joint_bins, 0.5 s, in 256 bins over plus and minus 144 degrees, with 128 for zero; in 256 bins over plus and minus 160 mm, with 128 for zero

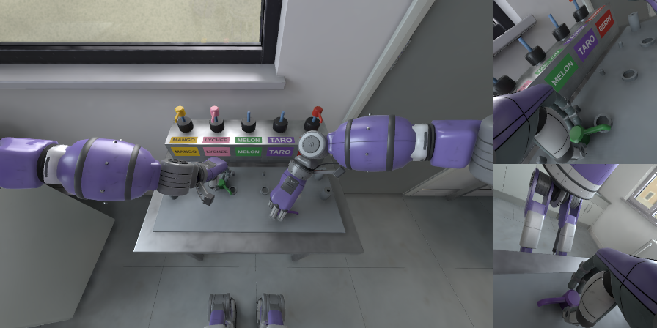R joints 102 42 -113 98 120 -59 -101, 344 -109 32, -4 3 -100, -76 65 5, 29, tips 15 25 124, 24 68 125, 6 69 125, -10 41 66. L joints 100 46 -117 117 16 -45 79, 441 86 31, 4 -2 -100, -86 50 -5, 28, tips 15 -25 124, 23 -67 126, 7 -68 125, -10 -40 66. Torso joints 435. Base. Head 0 55. Camera 157 0 546, 57 0 -82, 0 -100 0

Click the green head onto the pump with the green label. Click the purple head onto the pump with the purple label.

128 128 128 128 128 128 128 61 128 128 128 128 127 128 128 123 128 128 128 128 128 128 128 128 128 128 128 19 129 118 126 128 134 127 127 134 127 128 128 128 128 128 128 128 128 128
